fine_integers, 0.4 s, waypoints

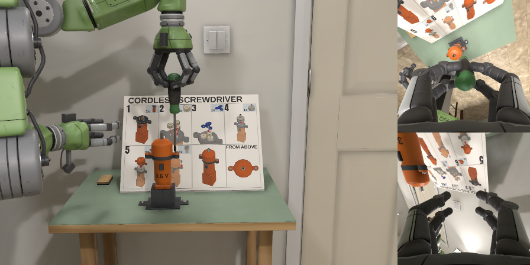R 447 -21 204, 100 0 -6, 0 100 0, 47, tips 18 -32 147, 18 32 147, -18 32 147, -18 -32 147. L 533 -178 313, 0 0 -100, 14 -99 0, 11, tips 19 16 131, 18 -11 132, -18 -12 131, -18 10 133. Base. Camera -253 -808 418, 80 56 -21, 57 -82 -1
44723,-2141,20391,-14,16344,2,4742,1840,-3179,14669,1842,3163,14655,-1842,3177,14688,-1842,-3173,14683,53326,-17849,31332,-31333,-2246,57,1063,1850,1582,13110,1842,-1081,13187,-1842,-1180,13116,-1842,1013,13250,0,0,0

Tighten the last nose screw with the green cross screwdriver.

44736,-2120,20384,-20,16343,-2,4743,1840,-3187,14666,1842,3143,14649,-1842,3202,14689,-1842,-3128,14678,53832,-18173,31289,-27379,-15380,81,0,1831,197,12208,1942,1027,11712,-1742,661,11843,-1742,-999,11813,-2,1,-3
